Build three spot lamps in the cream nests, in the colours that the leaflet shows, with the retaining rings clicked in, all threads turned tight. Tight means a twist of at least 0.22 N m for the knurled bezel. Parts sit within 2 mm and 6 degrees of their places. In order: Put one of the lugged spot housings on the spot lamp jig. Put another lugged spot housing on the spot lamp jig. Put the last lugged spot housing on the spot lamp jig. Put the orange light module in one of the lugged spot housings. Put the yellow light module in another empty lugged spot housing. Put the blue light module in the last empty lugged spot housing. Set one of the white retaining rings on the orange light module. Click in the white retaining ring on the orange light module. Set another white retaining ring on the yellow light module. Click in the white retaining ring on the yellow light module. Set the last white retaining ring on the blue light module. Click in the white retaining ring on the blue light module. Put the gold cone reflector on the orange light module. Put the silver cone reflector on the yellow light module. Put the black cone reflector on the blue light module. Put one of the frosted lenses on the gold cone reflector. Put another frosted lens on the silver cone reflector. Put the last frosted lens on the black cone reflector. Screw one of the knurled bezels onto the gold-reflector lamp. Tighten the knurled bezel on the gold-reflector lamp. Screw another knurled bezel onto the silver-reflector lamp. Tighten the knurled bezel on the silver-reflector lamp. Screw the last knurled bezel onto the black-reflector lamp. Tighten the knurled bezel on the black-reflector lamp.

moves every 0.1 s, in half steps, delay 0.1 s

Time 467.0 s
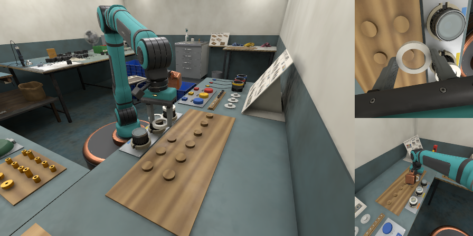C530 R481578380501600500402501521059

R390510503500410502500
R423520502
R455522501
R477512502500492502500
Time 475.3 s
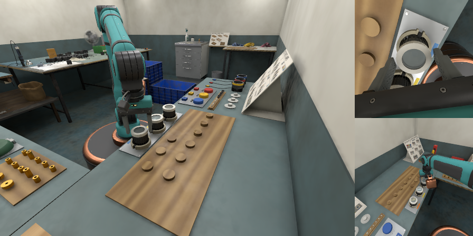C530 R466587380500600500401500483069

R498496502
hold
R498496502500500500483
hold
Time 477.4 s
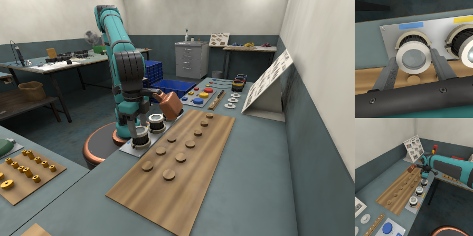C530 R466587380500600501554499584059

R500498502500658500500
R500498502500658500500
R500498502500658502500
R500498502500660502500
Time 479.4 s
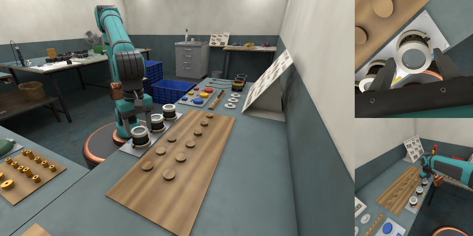C530 R466587380500600499419499442069

R498498502500454500500
R498496502500408500500
R498496502500370500500
R500496502500350500500
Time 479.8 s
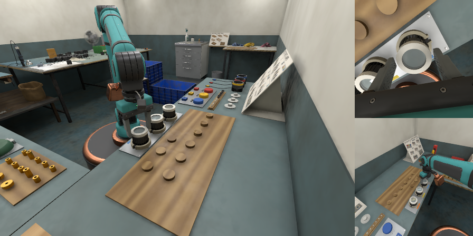C530 R466587380500600500436500423069

R500498502500344500500
R500498502500342500500
R500498502500342500500
R498496502500340500500
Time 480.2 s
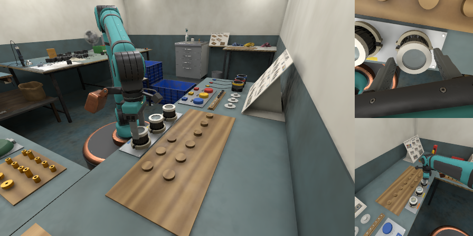C530 R466587380500600500512500401069

R498496502498340498500
R498496502498340498500
R498496502498342498500
R500496502498342500500
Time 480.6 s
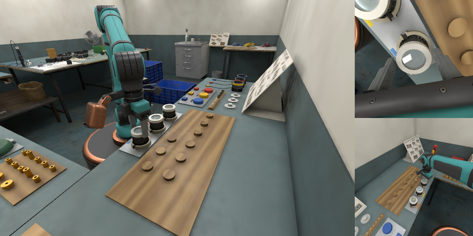C530 R466587380500600500582500443069

R500496502500342500500
R500496502500340500500
R498498502500340498500
R498498502500340498500
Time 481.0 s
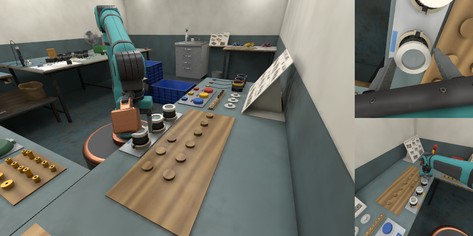C530 R466587380499600500597500522069

R497498504500342498500
R497496504500342498500
R498496502500342498500
R498496502500342498500
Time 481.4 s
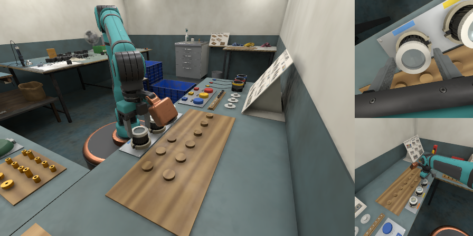C530 R466587380500600500549500587069

R498498502500342500500
R498498502500342500500
R500498502500340500500
R500496502500340500500
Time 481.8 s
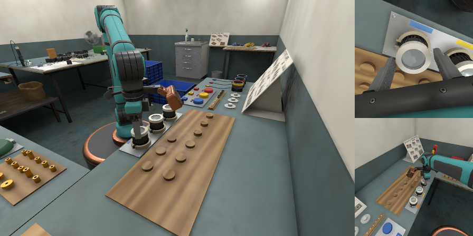C530 R466587380500600500468500595069

R500496502500340500500
R498496502500348500500
R498498502502388500500
R498498502502434500500
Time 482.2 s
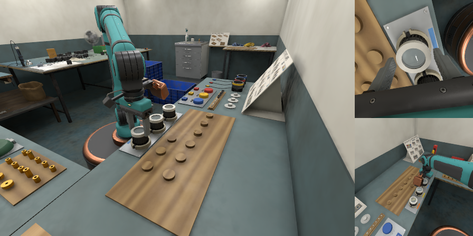C530 R466587380500600499409500541069

hold
hold
hold
hold
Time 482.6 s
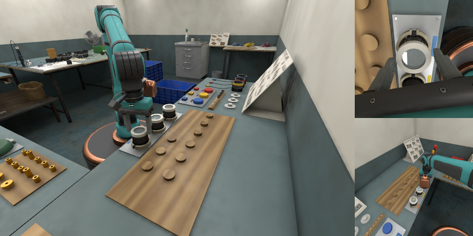C530 R466587380500600500402500522069

R500496502500500500483
hold
hold
hold
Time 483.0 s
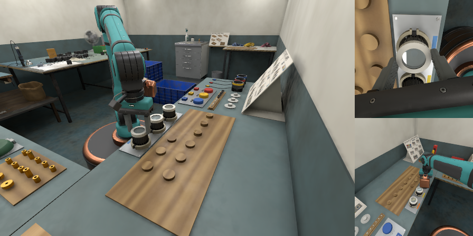C530 R466587380500600501402500522059

R498496502498508500500
R498496502498544500500
R498498502500586500490
R498498502500620500500
R498498502500636500500
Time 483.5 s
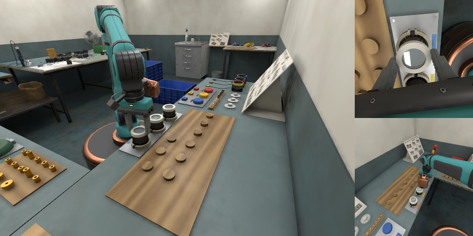C530 R466587380500600500411500545059

R498498502500642500500
R498498502500646500500
R498498502500648500500
R497498504500648500500
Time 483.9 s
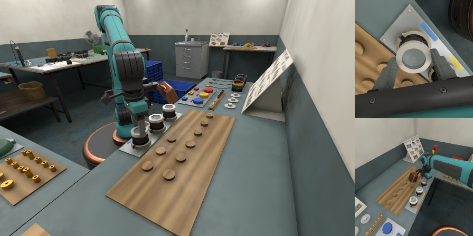C530 R466587380500600501465499594059

R497498504500646502500
R499498504500646502500
R499498504500646502500
R499498504500648500500
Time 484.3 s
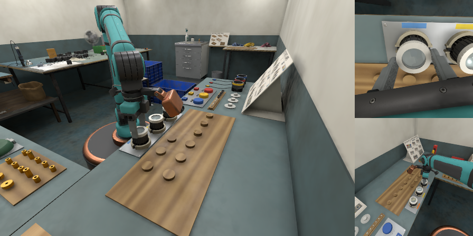C530 R466587380500600501540499592059

R498498502500648500500
R498498502500648500500
R498498502500646500500
R500498502500646502500
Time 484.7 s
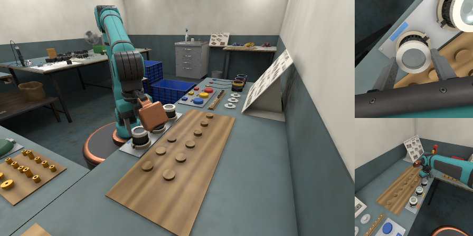C530 R466587380501600501593499537059

R499498504500646502500
R499498504500646502500
R500498502500648500500
R500498502500648500500
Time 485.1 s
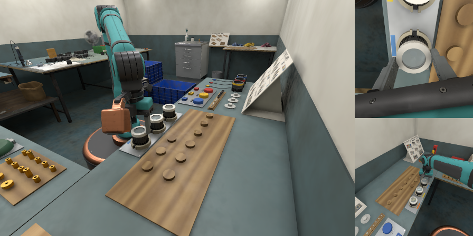C530 R466587380500600500592500462059

R500498502500648500500
R500498502500644500500
R500498502500626500500
R500498502500608500500
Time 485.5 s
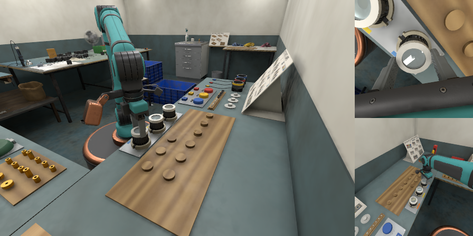C530 R466587380500600500540500408059

R500498502500592500500
R500498502500584500500
R500498502500580500500
R500498502500576498500
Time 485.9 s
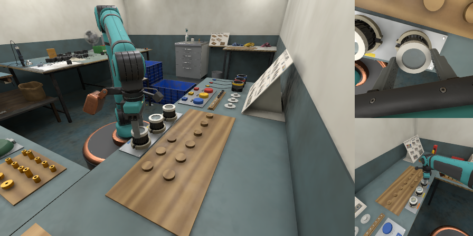C530 R466587380500600500491499400059

R500498502500556498500
hold
R500498502500516500500
hold
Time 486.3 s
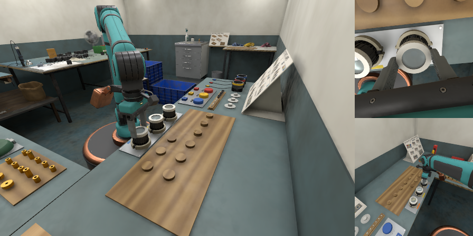C530 R466587380500600499464499407059

hold
hold
R500498502500502498510
hold
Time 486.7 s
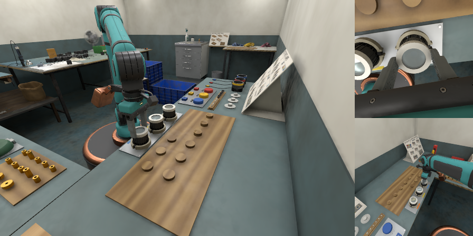C530 R466587380500600500462499407061

hold
hold
R498492502
R498470502
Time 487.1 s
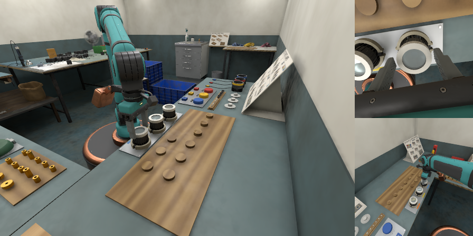C530 R466587380500600500461500408069

R500440500500498500500
R511404494500488500500
R526382488500478500521
R544382479500464500500
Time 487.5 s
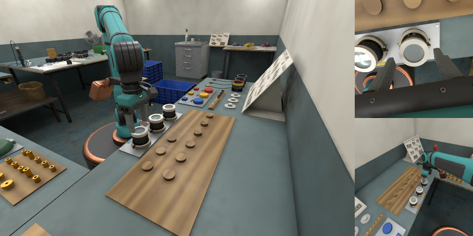C530 R467576379500600500465500406073

R555396472500456500500
R562410469500450500500
R562422469500450500500
R553436474500456500500
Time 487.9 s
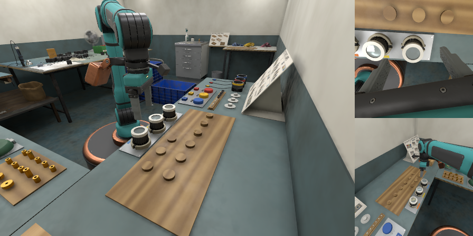C530 R476561374500600500488500401090

R542450480500466498500
R526468490500478498500
hold
hold
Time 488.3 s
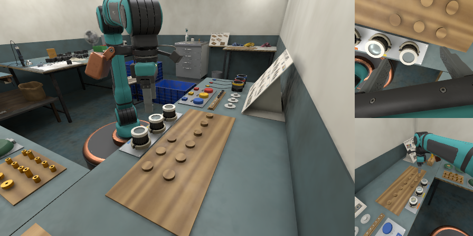C530 R481555372500600500504500400090

hold
hold
hold
hold
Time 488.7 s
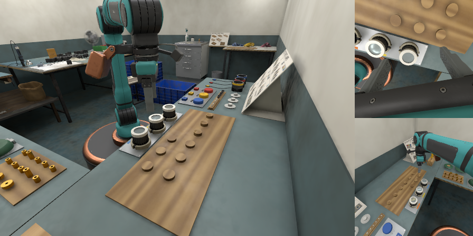C530 R482555372500600500504500400090

hold
hold
hold
hold
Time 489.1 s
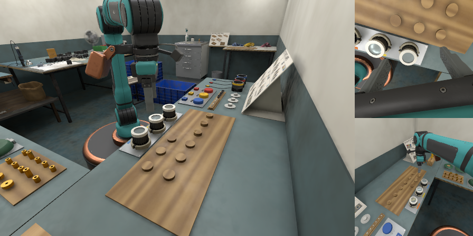C530 R482555372500600500504500400090

done
